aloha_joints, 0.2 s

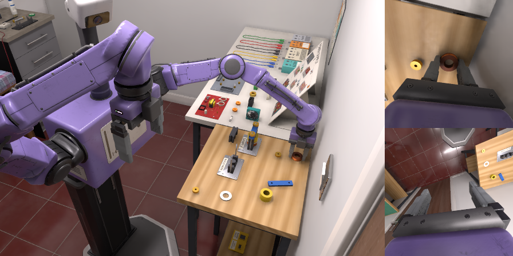R joints 162 36 61 85 27 -151 109, 377 -193 491, 0 0 -100, 0 100 0, 94. L joints 110 34 18 53 -13 -71 -69, 609 457 17, 0 0 -100, 99 17 0, 42. Torso joints 742. Base. Camera 728 -564 941, -40 66 -64, 85 52 0
[1.929, 0.587, 0.319, 0.930, -0.234, -1.245, -1.201, 0.45, 2.832, 0.627, 1.071, 1.487, 0.469, -2.638, 1.901, 1.00, 0.742, 0.000, 0.000, 0.000]

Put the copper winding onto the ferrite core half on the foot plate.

[1.928, 0.586, 0.320, 0.927, -0.232, -1.248, -1.201, 0.34, 2.831, 0.626, 1.071, 1.486, 0.469, -2.638, 1.901, 1.00, 0.742, 0.000, 0.000, 0.000]
